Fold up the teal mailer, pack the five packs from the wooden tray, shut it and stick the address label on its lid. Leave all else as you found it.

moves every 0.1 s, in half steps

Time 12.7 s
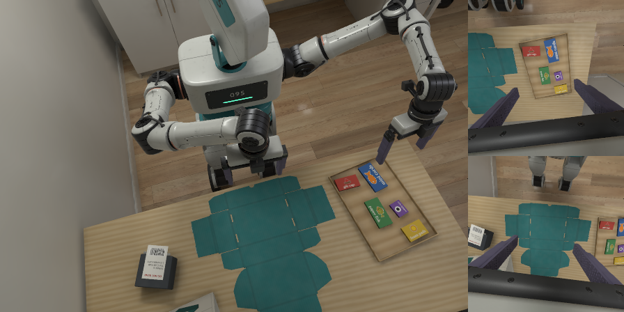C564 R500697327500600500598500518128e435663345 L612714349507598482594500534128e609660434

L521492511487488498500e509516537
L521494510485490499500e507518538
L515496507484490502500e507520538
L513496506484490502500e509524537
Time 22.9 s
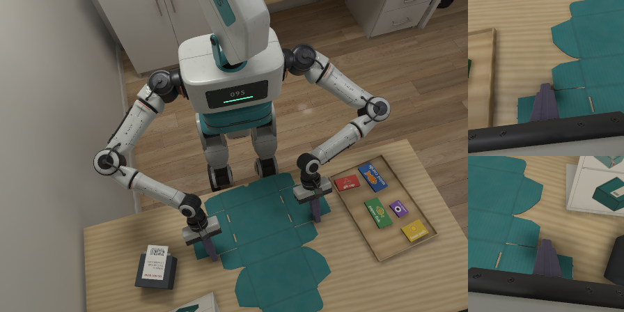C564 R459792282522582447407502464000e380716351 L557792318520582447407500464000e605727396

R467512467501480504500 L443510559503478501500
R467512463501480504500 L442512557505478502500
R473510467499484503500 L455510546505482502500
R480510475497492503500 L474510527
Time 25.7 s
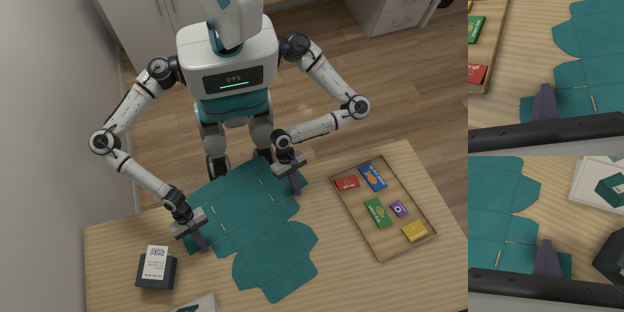C564 R451792291529582451414500449000e375714368 L543792344528582450414499449000e594734406

B496500500
hold
B499500500
B492500500
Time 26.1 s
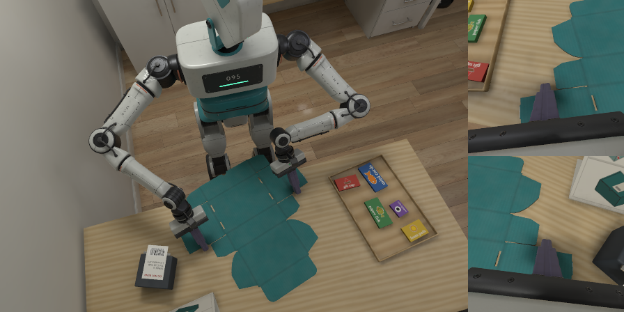C564 R451792292529582450414500450000e375714369 L543792346528582450414499449000e594734407

B478500500
B468500500
B467500499
B479500499
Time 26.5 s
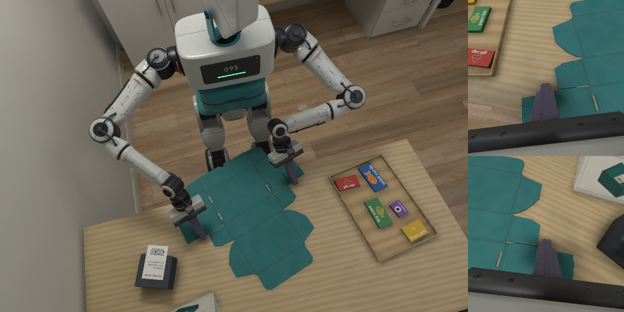C564 R449792304529581449414499450000e372714381 L541792357528582451414499450000e591734418

hold
hold
hold
hold
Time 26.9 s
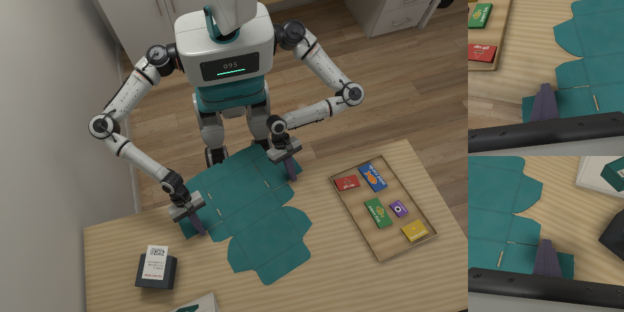C564 R448792306528582451414500450000e372714383 L540792359528582451414500450000e591734420

hold
hold
R492466503502498495536 L503460486500500500540
R481434511504494488500 L507422474501502504540e511454483
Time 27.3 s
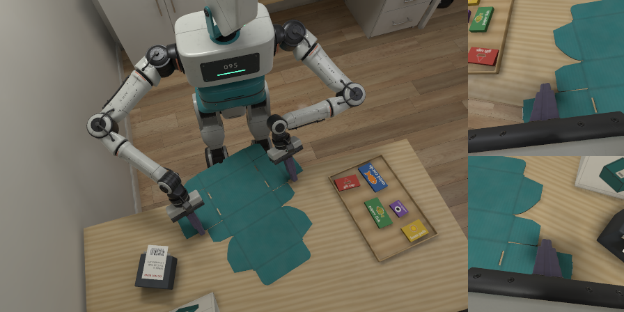C564 R447787306531582453414503449000e370713383 L540786357528583451413499450000e591733419

R468438535505488479500 L508422476501506515540e531446504
R461468561506482470500 L508450486501508525540
R457484569507480466500 L505474492499510532540
R457486569507482466500 L504488494497512533525
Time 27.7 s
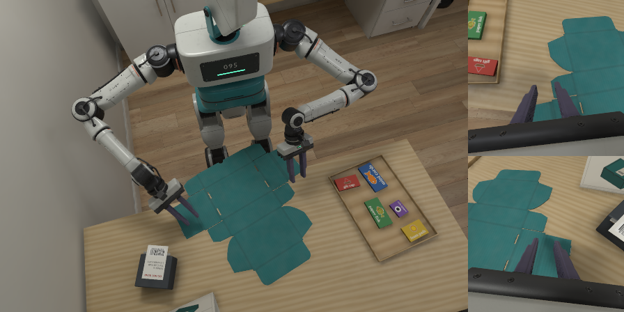C564 R438780319553575462424523439036e356709398 L542777354508586450412482456044e600725424

R461488563508490465500 L506494498495512534500
R467494555513498465500 L504494499496512536500
R473498544515506467500 L503494497498514535500
R477502536515512467500 L505496496498514535500
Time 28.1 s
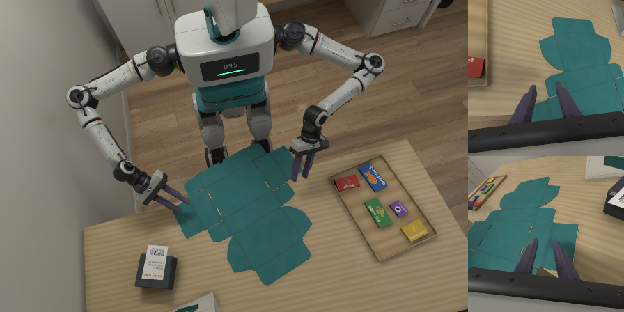C564 R431779330571563467432547443036e348709411 L543775354481583448416459465044e608721440

R480504533518514468500 L505496496498512535500
R480504533518514468500 L503494497498512535500
R480504533518514468500 L503494497498512535500
R480504533519514470500 L505494496498512535500
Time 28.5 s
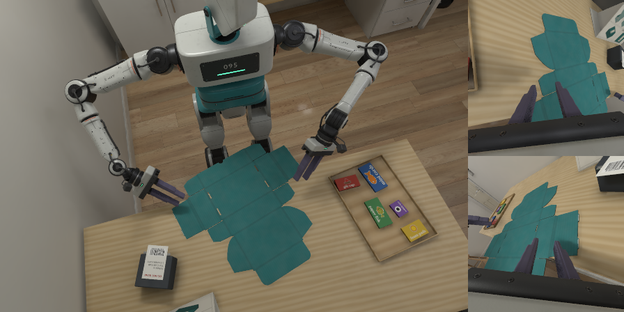C564 R426780337580549467440569458036e346708418 L544774353456574450427438473044e612717450

R482504532519514470500 L505494496498512535500
R481504530516514469500 L504496499498512535500
R479504531516514469500 L504496499496512536500
R478504534518514468500 L503494497496512536500
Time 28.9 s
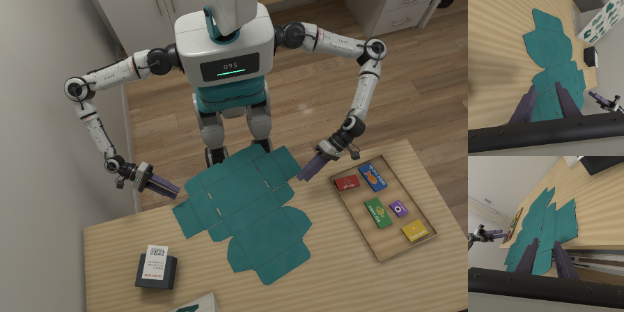C564 R422781344586535463455585474036e344707422 L545773352434558453444420480044e612719455

R480506533518514468500 L503494497498512535500
R483510530516514469500 L501494497498512535500
R486518524514514469500 L501494497496512536500
R490530519514516467500 L502494495495512534500
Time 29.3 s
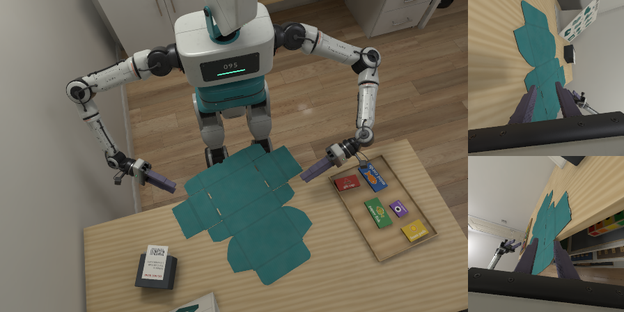C564 R418784350588519457474596489036e344710423 L546771352417537458465407486044e610727453

R493538515512518468500 L502494495497512533500e479538472
R498542513510516469500 L503494497499512532500
R516538513509516471500 L502494499499508520500
R539532513508516476500e519550487 L500500500498502507500
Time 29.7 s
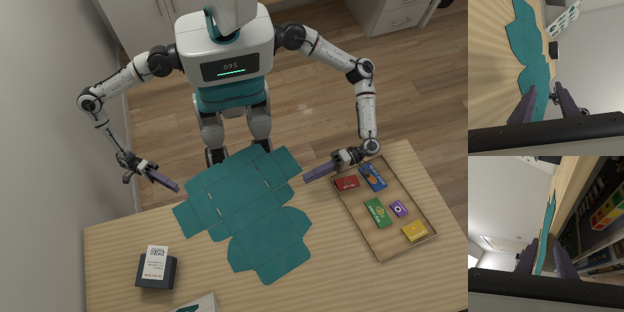C564 R420792354585502447496600499036e348722420 L547770351409521464482402490044e606734447

R571516514503514486500e516536490
R596504512501510496500 L500500500
R605502513501508502500
R607500512501508502500
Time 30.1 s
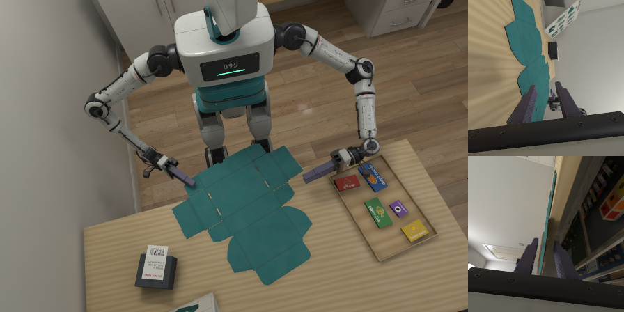C564 R440793356580500440500600500036e351729418 L547770351409520464482402490044e605734447

R603500513500508500500
R597500514500508500500e526546495
R593498515500508500500e530548495
R591500516500508500500e534552500
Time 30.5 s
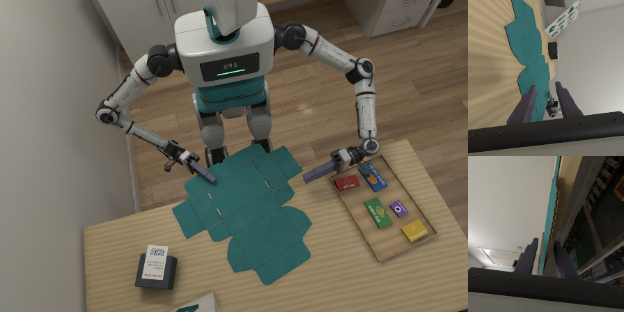C564 R461793360576500435500600500036e357740418 L547770351409521464482402490044e605734447

R589500516501508502500e540558505
R588500514501508502500e545560507
R590500514500508500500e552562509
R584500514500508500500e555558510
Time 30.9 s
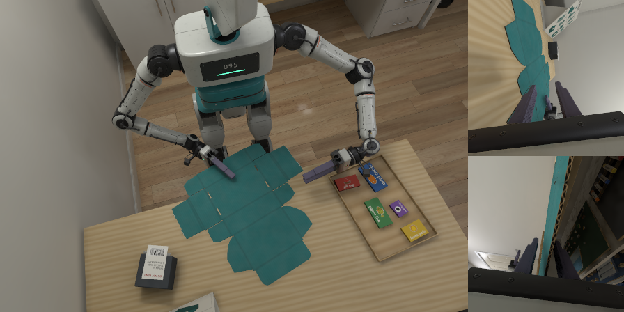C564 R481793363572500430500600500036e367753419 L547770351409521464482402490044e605734447

R550500509
R516500503
hold
hold
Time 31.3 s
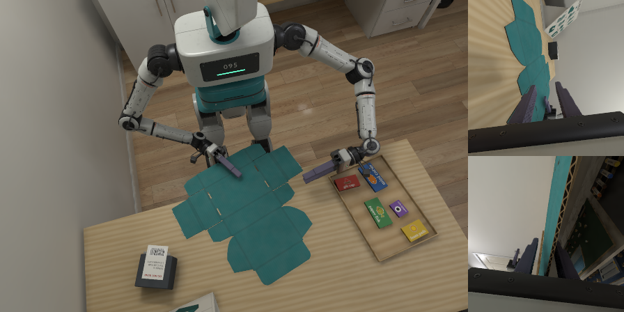C564 R485793364571500429500600500036e372758420 L547770351409521464482402490044e605734447

R500500500500500500464
hold
hold
hold
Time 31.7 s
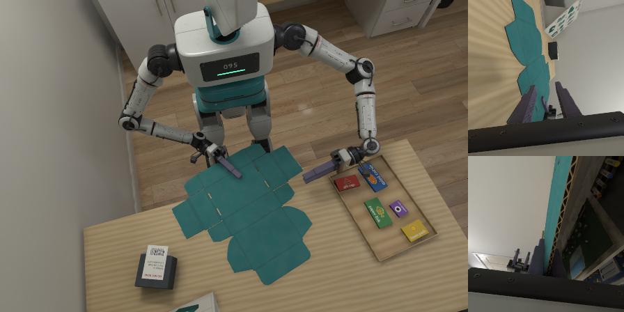C564 R485793364571500429500600500008e372758420 L547770351409521464482402490044e605734447

hold
hold
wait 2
R498458501
R499416503 L499500498500502500500
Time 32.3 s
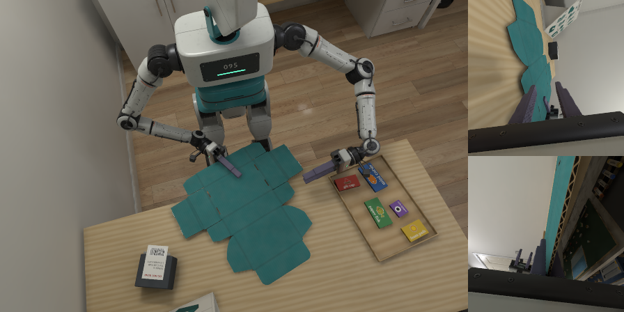C564 R485790364571500429500600500002e370757420 L547770351409521464482402490044e605734447

R499394503500502500500
R501400502e479476495 L498500501
R503436501
R500476500 L494502496
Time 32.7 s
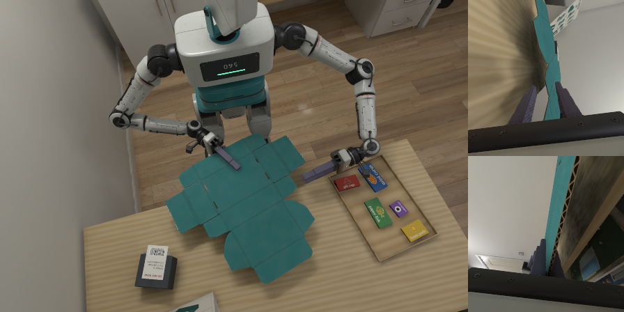C564 R485771364570502429499600501002e365751420 L546770351409521464482402490044e605734447

L466504478
R500500500 L434508460499500503500
L419512453
R500500500497500499500 L420512450499500503500
